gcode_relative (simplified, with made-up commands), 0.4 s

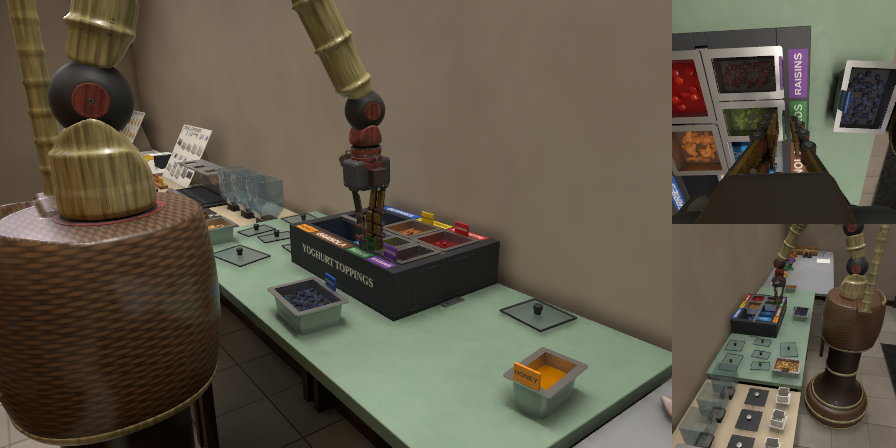R 527 -101 130, 2 0 -100, -100 1 -2, 19. Base. Camera -120 -944 491, 53 80 -29, 83 -56 -3

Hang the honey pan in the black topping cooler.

G91 G1 X0.4 Y-0.3 Z7.2 A0.0 B0.0 C0.0 S20.0
